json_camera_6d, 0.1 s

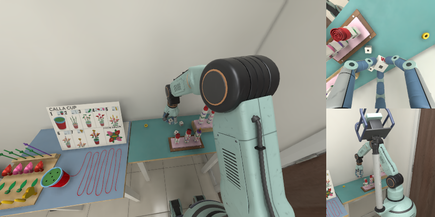R 51 82 735, -1 69 73, -50 -63 59, 25, tips 0 -19 146, 19 10 147, -19 10 147. Base. Camera 1523, 0 -69 -72
{"arm": {"position": [0.051, 0.082, 0.735], "rotation": [-0.869, 0.352, -0.349, -0.495, -0.634, 0.594], "gripper": 0.025, "thumb": [0.000, -0.019, 0.146], "index": [0.019, 0.010, 0.147], "middle": [-0.019, 0.010, 0.147]}, "base": [0.000, 0.000, 0.000]}

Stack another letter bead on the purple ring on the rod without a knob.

{"arm": {"position": [0.092, 0.079, 0.703], "rotation": [-0.698, 0.512, -0.501, -0.716, -0.502, 0.484], "gripper": 0.010, "thumb": [0.000, -0.015, 0.145], "index": [0.012, 0.008, 0.144], "middle": [-0.013, 0.008, 0.144]}, "base": [0.000, 0.000, 0.000]}
